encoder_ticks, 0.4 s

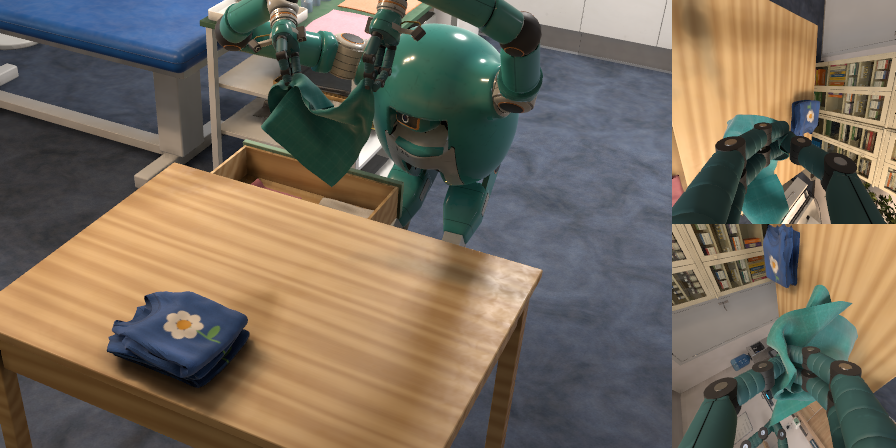R joints 132 76 -50 100 -94 69 47, 628 -122 1137, 73 47 -49, -56 1 -83, 0, tips 0 -6 143, 12 7 145, -12 7 145. L joints 169 47 -90 67 -86 93 50, 626 66 1178, 65 4 -76, 76 -6 65, 0, tips 0 3 145, 12 -3 147, -12 -4 147. Torso joints 271. Base. Camera 2224 766 1978, -75 -36 -55, -45 89 2
3555,2913,1475,3188,977,2833,2585,0,0,-6,143,12,7,145,-12,7,145,3975,2588,1029,2807,1070,3102,2614,0,0,3,145,12,-3,147,-12,-4,147,271,0,0,2048

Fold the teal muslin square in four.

3497,2939,1480,3244,961,2759,2592,0,0,3,139,12,-1,142,-12,-2,142,3974,2472,1066,2640,965,3231,2505,0,0,-14,136,12,11,140,-12,12,140,272,0,0,2048
